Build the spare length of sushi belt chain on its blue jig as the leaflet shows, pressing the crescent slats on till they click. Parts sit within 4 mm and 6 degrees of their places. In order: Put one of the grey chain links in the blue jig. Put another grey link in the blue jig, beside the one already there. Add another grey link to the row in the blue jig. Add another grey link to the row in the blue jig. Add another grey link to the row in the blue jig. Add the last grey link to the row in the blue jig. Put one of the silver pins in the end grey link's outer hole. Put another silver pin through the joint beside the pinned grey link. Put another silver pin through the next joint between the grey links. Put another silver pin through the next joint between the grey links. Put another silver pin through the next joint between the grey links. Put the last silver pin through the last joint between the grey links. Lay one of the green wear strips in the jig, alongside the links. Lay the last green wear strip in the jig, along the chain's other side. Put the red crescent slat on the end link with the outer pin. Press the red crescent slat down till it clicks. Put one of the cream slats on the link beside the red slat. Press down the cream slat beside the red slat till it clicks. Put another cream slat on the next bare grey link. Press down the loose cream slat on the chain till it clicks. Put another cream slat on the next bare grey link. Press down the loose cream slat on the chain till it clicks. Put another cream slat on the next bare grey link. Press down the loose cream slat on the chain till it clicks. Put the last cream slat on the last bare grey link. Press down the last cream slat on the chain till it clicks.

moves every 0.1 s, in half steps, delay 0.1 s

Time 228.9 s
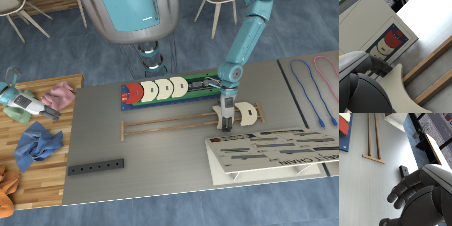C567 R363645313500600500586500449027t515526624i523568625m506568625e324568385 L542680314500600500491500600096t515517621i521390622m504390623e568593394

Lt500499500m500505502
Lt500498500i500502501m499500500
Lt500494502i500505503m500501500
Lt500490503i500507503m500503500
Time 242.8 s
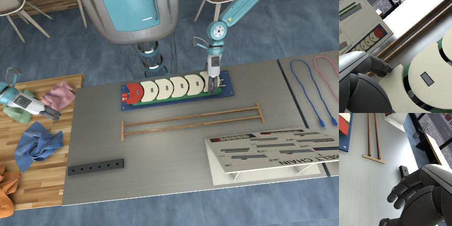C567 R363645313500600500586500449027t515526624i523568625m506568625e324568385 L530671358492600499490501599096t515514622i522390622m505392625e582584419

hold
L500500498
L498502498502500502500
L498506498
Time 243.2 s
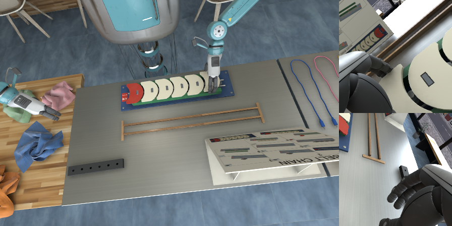C567 R363645313500600500586500449027t515526624i523568625m506568625e324568385 L530671357492600499490501599096t515514622i521390622m505392625e582584419

L500510498
L500512500
L500510500
L500508502
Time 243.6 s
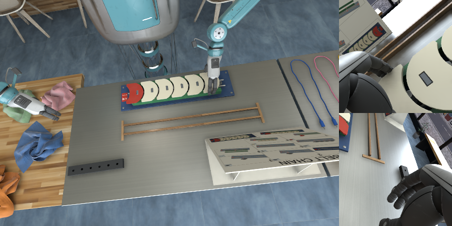C567 R363645313500600500586500449027t515526624i523568625m506568625e324568385 L530673357491600499490500599096t515514622i521390622m505392625e581585418

hold
hold
L500492502
L500482502
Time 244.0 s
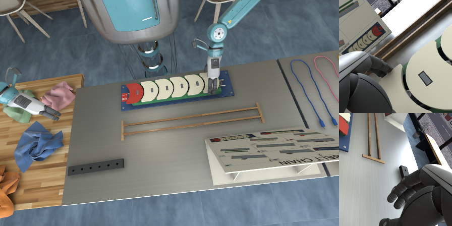C567 R363645313500600500586500449027t515526624i523568625m506568625e324568385 L530673357491600500490500599096t515514622i521390622m505392625e582585418

L500486500
L500494500
L500498500
hold
hold
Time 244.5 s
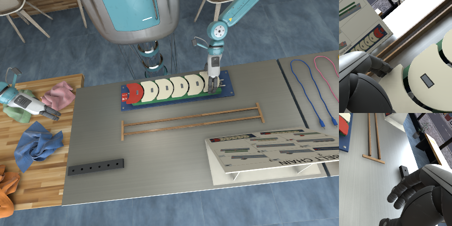C567 R363645313500600500586500449027t515526624i523568625m506568625e324568385 L530671357491600499490500599096t515514622i521390622m505392625e582584419

L500502500
L500506500
L500508500
L500510500
L500512500
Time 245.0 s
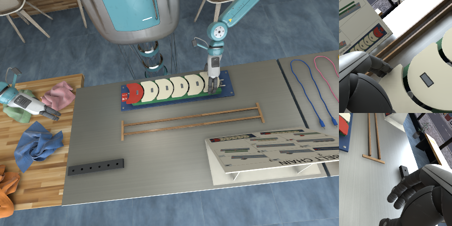C567 R363645313500600500586500449027t515526624i523568625m506568625e324568385 L530672357491600499490500599096t515514622i521390622m505392625e582585418

L500512500
hold
hold
Lt499494502i500508503m499504501
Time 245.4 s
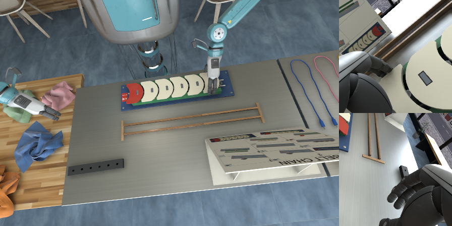C567 R363645313500600500586500449027t515526624i523568625m506568625e324568385 L530673357491600499490500599096t515514622i521390622m505392625e581586418

Lt500498500i500503501m500501500
Lt500500499i500499500m500499500
Lt500500499i500498499m500498499
Lt500501500i500498499m500498499
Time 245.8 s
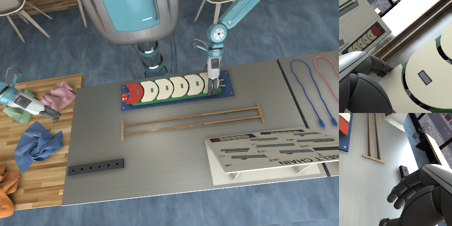C567 R363645313500600500586500449027t515526624i523568625m506568625e324568385 L530674357491600499490500599096t515516621i522388622m505390624e581586418

Lt500502499i500499498m500498498
Lt500504498i500493495m500495497
Lt500504497i500492494
Lt500503498
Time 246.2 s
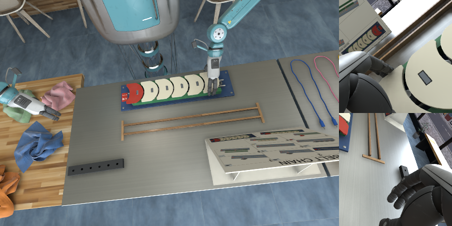C567 R363645313500600500586500449027t515526624i523568625m506568625e324568385 L530674357491600499490500599096t515520618i522384620m505386621e581586418

Li500500498
L500496498500500498500i500503501
L503482492
L506468478500500496500t500500501
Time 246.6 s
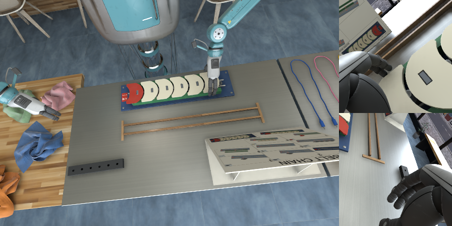C567 R363645313500600500586500449027t515526624i523568625m506568625e324568385 L530672357492600499490500599096t515521618i522385618m505385621e581585418

L515474451501500492500
L521492426501500490500e490502457
L519512427501500490500t500499500
L515522445501502492500
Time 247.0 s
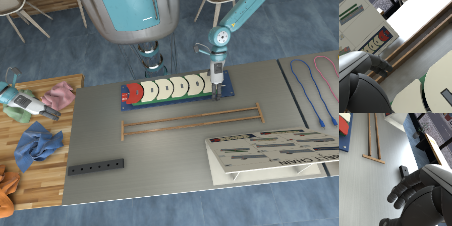C567 R363645313500600500586500449027t515526624i523568625m506568625e324568385 L533670346497600500490500599096t515521618i522385619m505385621e581585414

L509526473
L503526490498500498500
L502534498
L504540500t500496502
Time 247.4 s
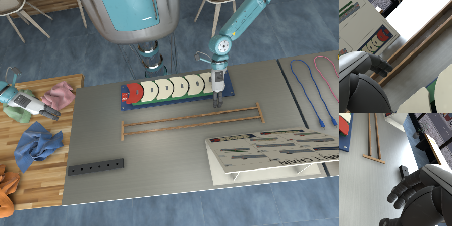C567 R362645313500600500586500449027t515526624i523568625m506568625e324568385 L534673340500600502491498600096t514525617i522385619m505385621e578587407

L506538503t501494502
hold
Lt503492503
Lt502491503
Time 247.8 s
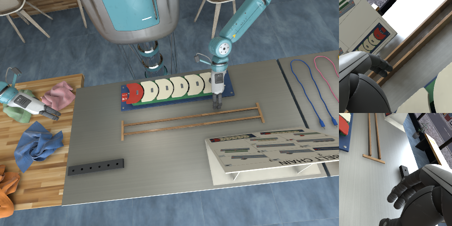C567 R362645313500600500586500449027t515526624i523568625m506568625e324568385 L534674340500600505492495600096t515525616i522385619m505385621e577587406

Lt502490503
L506526505t502489503
L506512505t502488503
L504496502t501488503
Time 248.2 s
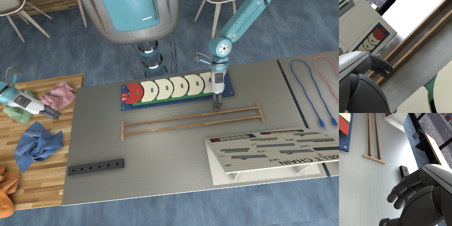C567 R362645313500600500586500449027t515526624i523568625m506568625e324568385 L534674341500600505492495600096t516523617i522385619m505385621e578587406

L504478496t500490503
L499454490t500492502
L492430483t501502500
L483416470t500507499
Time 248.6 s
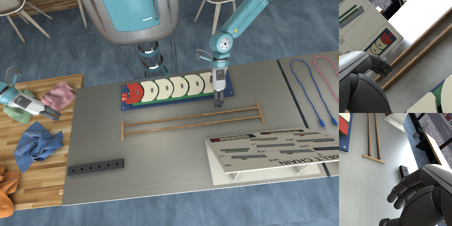C567 R363645313500600500586500449027t515526624i523568625m506568625e324568385 L534665339500600501490499600096t516513619i522386619m505385621e580584409

L476410456e499472472
L474418453t499504499e495472463
L478436460t499502499e493484469
L484460474e494492479
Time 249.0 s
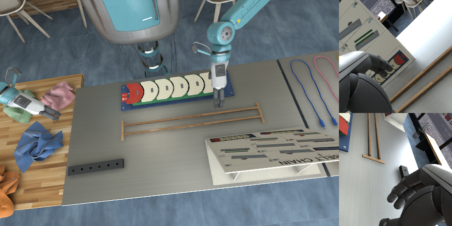C567 R363645313500600500586500449027t515526624i523568625m506568625e324568385 L529648330500600500490500600096t515520618i522386619m505385621e579579403

hold
L500496498
hold
hold
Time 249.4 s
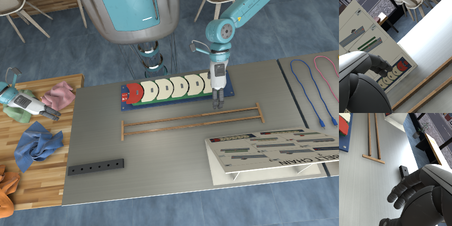C567 R363645313500600500586500449027t515526624i523568625m506568625e324568385 L528646328500600500490500600096t515520618i522386619m505385621e579579401

hold
hold
hold
hold
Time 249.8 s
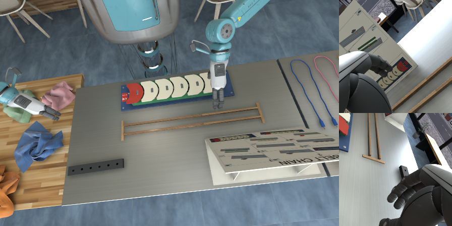C567 R363645313500600500586500449027t515526624i523568625m506568625e324568385 L528646328500600500490500600096t515520618i522386619m505385621e579579401

hold
hold
hold
hold
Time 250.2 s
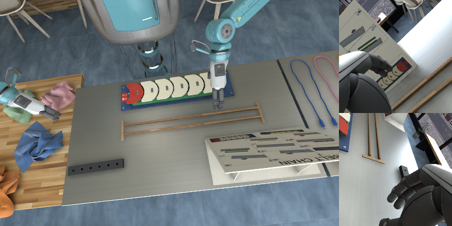C567 R363645313500600500586500449027t515526624i523568625m506568625e324568385 L528646328500600500490500600096t515520618i522386619m505385621e579579401

done
